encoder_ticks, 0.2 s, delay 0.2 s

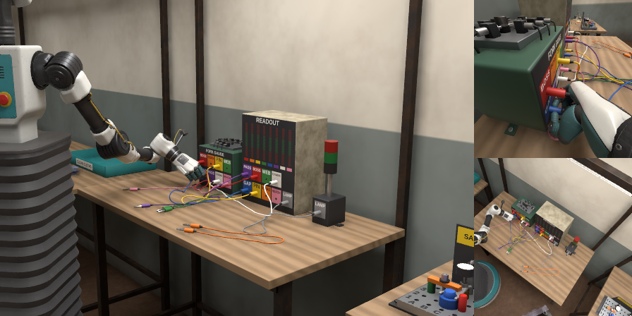R joints 26 16 50 -37 -80 150, 475 -535 884, 41 -44 -80, -73 -69 0, 0, tips 13 37 105, 18 59 108, 6 45 63, -10 44 56, -22 42 51. Torso joints 457. Base. Camera -1657 -975 1435, 97 13 -21, 14 -99 0
2347,2226,2614,1624,1135,3753,0,13,37,105,18,59,108,6,45,63,-10,44,56,-22,42,51,457,0,0,2048

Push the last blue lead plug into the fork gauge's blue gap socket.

2333,2229,2642,1630,1127,3742,0,18,38,105,19,57,105,6,45,69,-10,43,61,-21,40,56,457,0,0,2048
